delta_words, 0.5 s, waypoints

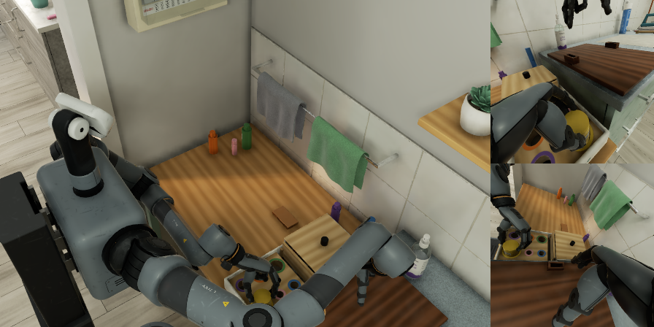R 281 1098 697, -11 98 -17, -2 17 98, 96, tips 17 -13 122, 29 105 124, 6 107 125, -13 41 67. L 53 1269 763, 15 87 -48, -96 1 -29, 44, tips 16 -11 123, 26 -71 125, 6 -71 124, -14 -43 56. Base. Camera 1354, 0 70 72, 100 0 0

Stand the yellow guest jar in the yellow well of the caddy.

R right 0t500500500i500501500m500500500r500499500 L down 15 tipaway 0 open 1t500501500i500499500m500499500r500500500 B500500500
